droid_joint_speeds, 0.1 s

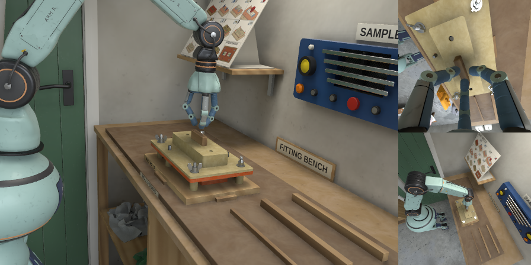R joints 10 20 100 1 54 37, 467 -85 176, -3 -1 -100, 67 -74 -1, 20, tips 0 -18 147, 15 9 146, -16 9 147. Torso joints 291. Base. Camera -24 -1071 475, 43 86 -29, 90 -43 6

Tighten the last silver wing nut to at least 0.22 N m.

[-0.22, 0.20, -0.32, -0.12, 0.26, -1.07, 0.86, 0.000, 0.000, 0.000, 0.000, 0.000, 0.000, 0.000, 0.000, 0.000, 0.000, 0.000, 0.000, 0.00]
